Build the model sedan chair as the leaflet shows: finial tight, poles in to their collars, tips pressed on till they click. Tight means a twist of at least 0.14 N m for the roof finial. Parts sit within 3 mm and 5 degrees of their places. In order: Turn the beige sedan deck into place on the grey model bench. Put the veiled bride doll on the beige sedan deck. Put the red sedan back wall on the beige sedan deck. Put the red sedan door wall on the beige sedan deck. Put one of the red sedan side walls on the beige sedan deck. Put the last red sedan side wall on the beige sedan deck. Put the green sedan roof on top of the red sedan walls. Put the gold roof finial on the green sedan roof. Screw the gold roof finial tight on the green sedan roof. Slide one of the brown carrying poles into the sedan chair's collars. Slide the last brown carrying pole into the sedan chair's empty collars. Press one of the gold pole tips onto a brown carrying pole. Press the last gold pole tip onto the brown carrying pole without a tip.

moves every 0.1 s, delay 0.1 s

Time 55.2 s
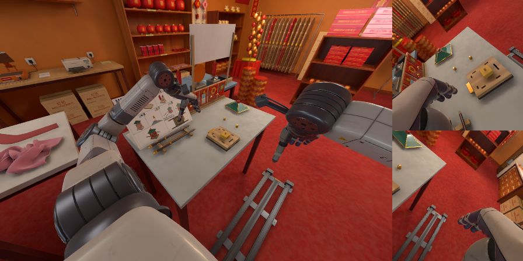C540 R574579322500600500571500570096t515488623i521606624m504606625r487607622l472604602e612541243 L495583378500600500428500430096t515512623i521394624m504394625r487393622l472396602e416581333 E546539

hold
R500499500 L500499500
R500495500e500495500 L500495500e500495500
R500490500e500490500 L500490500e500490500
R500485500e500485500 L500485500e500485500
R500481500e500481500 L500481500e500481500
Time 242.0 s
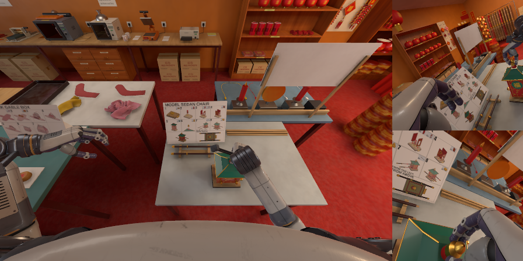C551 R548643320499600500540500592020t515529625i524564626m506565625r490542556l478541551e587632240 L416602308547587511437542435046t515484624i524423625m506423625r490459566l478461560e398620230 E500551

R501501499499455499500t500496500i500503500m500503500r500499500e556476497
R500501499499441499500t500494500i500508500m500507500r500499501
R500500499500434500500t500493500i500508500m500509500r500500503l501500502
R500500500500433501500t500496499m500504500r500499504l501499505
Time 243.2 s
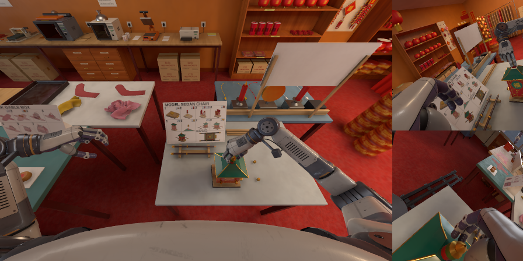C551 R548643320500600500405500468032t515523624i524570625m506570625r490540565l478539558e620604266 L416602308547588511437542435046t515484624i524423625m506423625r490459566l478461560e398620230 E500551

R500500500499476500500t500503500i500496500m500495500
R500499500i500496500m500495500
Rt500503500m500495500
Ri500496500m500495500
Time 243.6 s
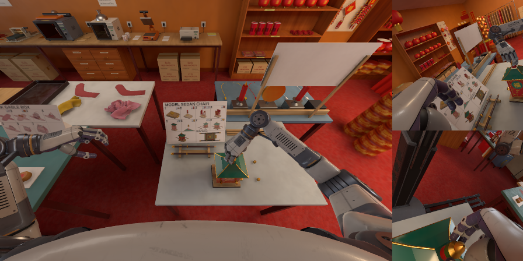C551 R548643320500600500419500442024t516526624i524565625m506565625r490540566l478539559e615603275 L416602308547587511437542435046t515484624i524423625m506423625r490459566l478461560e398620230 E500551

Rt500499501i500496501m500501500
Ri500496500
Rt500503500i499500500m500497499
R500501500500506500500t500509498i499498498m500494498r500500499l501500499
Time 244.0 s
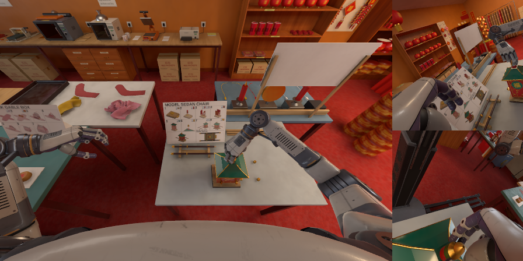C551 R547643320500600500419500442024t515525625i524562626m506565625r490540566l478539559e615603275 L416602308547587511437542435046t515484624i524423625m506423625r490459566l478461560e398620230 E500551

R500501500500518500500r500500497l501500497
R501500500501535500500t500507498i500497499m500496499
R501500500501552500500t501508498m500495498r500500497
R501500499501561500500t501509498i499496499m500494498r500500497l500500498
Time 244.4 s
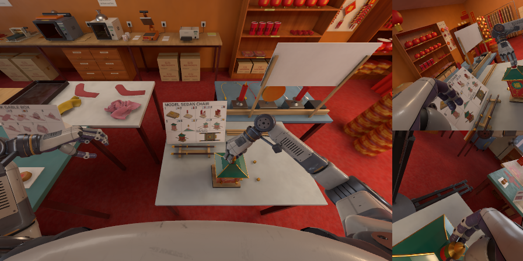C552 R548643320500600500405500469021t515527624i524563625m506563625r491540563l479539557e618604270 L416602308547587511437542435046t515484624i524423625m506423625r490459566l478461560e398620230 E500551

R501500499500564500500t502510498i499495499m499493498l500500498e518501452
R500500499501564500500t502513497i499494498m499492497r499500497l500501498e501516452
R499500500501564500500r499500497l501501498e484530455
R499500500501564500500l500501498
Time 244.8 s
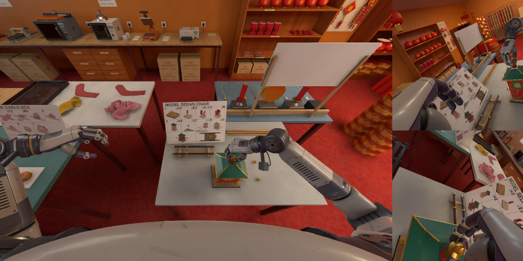C551 R548643320501600500414501550020t515527624i524562625m506562625r490540560l479540554e624605253 L416602308547587511437542435046t515484624i524423625m506423625r490459566l478461560e398620230 E500551

R499500500501566500500r500501498l500501498e454545469
R500500500501567500500r500501498
R500500500501568500500
R499500500500563499500r500501499l500501499
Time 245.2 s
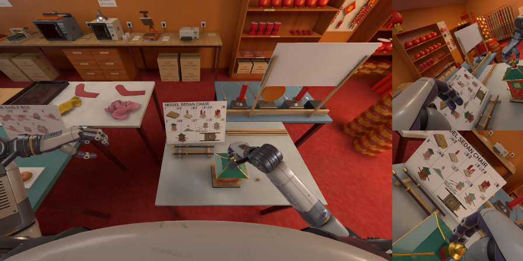C551 R548643321499600500494500600020t515527624i524562625m506562625r490541557l478541552e601626239 L416602309547587511437542435046t515484624i524423625m506423625r490459566l478461560e398620230 E500551

R499499500500552499500
R499499500500532499500t501508498i499497499m500495498
R500500500500503499500t500501500i500499500m500499500l500499500
R500500500499475499500t500498500i500502500m500502500r500499500l500499501
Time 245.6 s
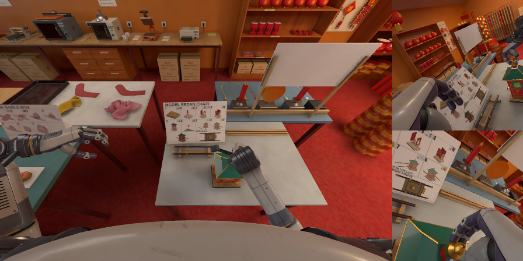C552 R548643320500600501540500591020t515527624i524562625m506562625r490542557l478542551e585633239 L416602308547587511437542435046t515484624i524423625m506423625r490459566l478461560e398620230 E500551

R501500499499452499500t500496500i500504500m500504500e560476498
R500500499500440500500t500493500i500508500m500509500r500499502l501500501
R500500499500434500500l500500503
R500500500499433501500t500498500i500505501r500500506l500499503
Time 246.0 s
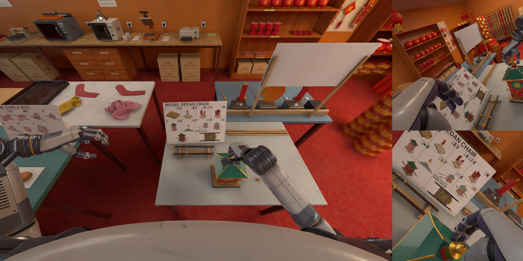C551 R547643320501600500478500598031t515522624i524568625m506569625r490540558l478541552e602625240 L416602309547587511437542435046t515484624i524423625m506423625r490459566l478461560e398620230 E500551

R500500501499435501500t500501500i500503501r500500504l500499503e551452528
R501499501499436502500i500502500e531463533
R501499501500436502500r500500502l501500502
R500499501500436502500r500500502
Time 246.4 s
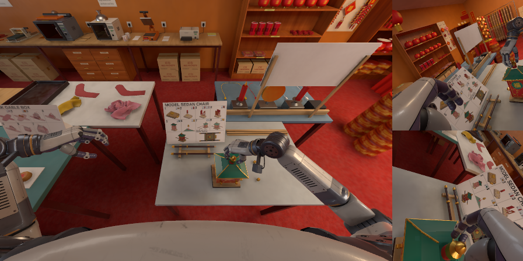C551 R548643320502600500412501547036t515521625i524572625m506572626r490540562l478540556e622608249 L416602308547587511437542435046t515484624i524423625m506423625r490459566l478461560e398620230 E500551

R500499501499435501500r500500502l500500502e485496548
R499499501499436501500t500506500i500496500m501495500r500500503l500499503
R499499501499446501500
R499499500499460500500i500496500m500495500
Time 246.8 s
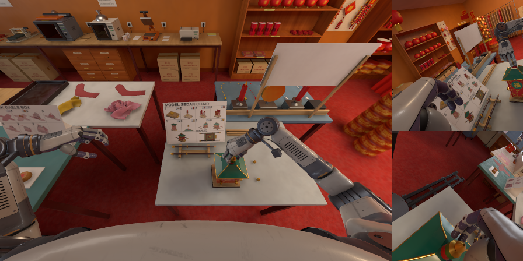C552 R548643320500600501409500458029t515525625i524569625m507569626r490540566l478539559e617604270 L416602308547588511437542435046t515484624i524423625m506423625r490459566l478461560e398620230 E500551

R500500499499478500500t500505500i500496500m500494500
R500500499500491500500t500505500i500496500m500494500
Rt500500499i500496501m500494500
Rt500499499i500496500m500500499
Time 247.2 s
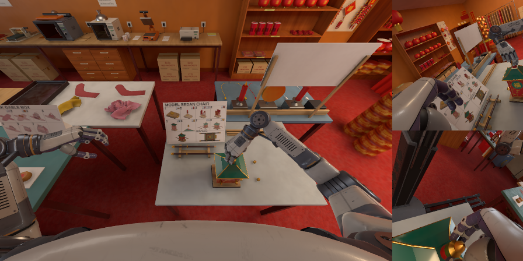C551 R548643320500600500419500441022t515528625i524566625m507565626r490540566l478539560e614604274 L416602308547587511437542435046t515484624i524423625m506423625r490459566l478461560e398620230 E500551

Rt500505499i500499500m500497499
Rt501512498i499498499m500496498r500500498l501500499
Rt501516497i499497499m500494498r500500497l501500497
R500500500500503500500t501513497
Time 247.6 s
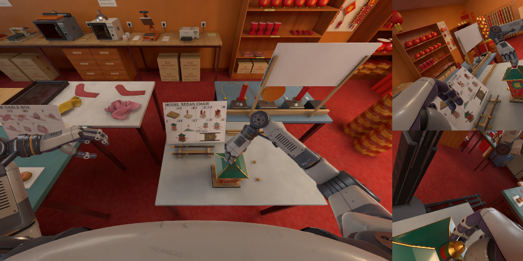C551 R548643320500600500419500442021t515528625i524565626m507564626r490540565l479539559e614604274 L416602308547587511437542435046t515484624i524423625m506423625r490459566l478461560e398620230 E500551

R499500500500513500500t500511497r500500497
R499500500500528500500i499496498r500500497l501501497
R500500500500546500500
R500500499500558500500t501512497m499493498r500500497
